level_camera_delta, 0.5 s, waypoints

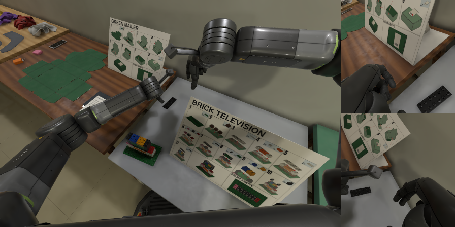R 81 347 403, 0 100 0, -5 0 100, 46, tips 15 16 124, 24 77 126, 7 77 125, -10 40 66, -21 39 60. L -66 535 485, 31 94 17, 64 -7 -76, 28, tips 16 -18 107, 17 -76 108, 6 -44 74, -10 -40 66, -21 -39 59. Base. Camera 635, 0 81 58, 100 0 0

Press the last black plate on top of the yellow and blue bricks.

R583498494500534500500t500500500i500500499m500500500r500500500l500501500 L564568552507482492501t500500500i500499500m500500499r500500500l501500499 B500500500
